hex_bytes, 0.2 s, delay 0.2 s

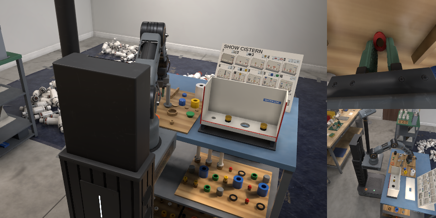R 4 679 1403, 0 100 0, 100 0 -1, 20. Base. Camera 701, 2 48 88, 100 -3 0

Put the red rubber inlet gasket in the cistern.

7FD7FD76A800800800D15800800800
